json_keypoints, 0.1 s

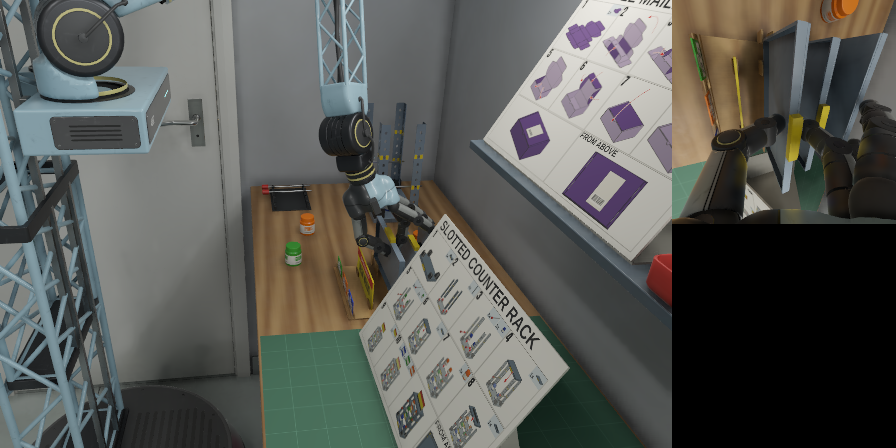R 641 -33 915, 38 1 -92, 92 2 38, 0, tips 0 -9 175, 30 105 172, 0 11 176, -30 106 171. Base. Camera 349 -1068 1509, 15 88 -45, 99 -15 3
{"arm": {"points": [595.0, -33.6, 1025.8, 631.6, -33.1, 911.1, 650.1, -32.8, 918.8], "thumb": [0.0, -9.4, 174.7], "index": [30.3, 104.6, 171.9], "middle": [0.0, 11.5, 176.2], "ring": [-30.3, 106.0, 171.1]}, "base": [0.0, 0.0, 0.000]}

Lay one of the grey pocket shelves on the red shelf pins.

{"arm": {"points": [606.2, -33.4, 1057.0, 632.7, -32.1, 939.5, 651.8, -32.0, 945.5], "thumb": [0.0, 11.4, 163.7], "index": [30.3, 99.6, 174.9], "middle": [0.0, -17.2, 160.4], "ring": [-30.3, 101.0, 174.1]}, "base": [0.2, 0.0, 0.000]}
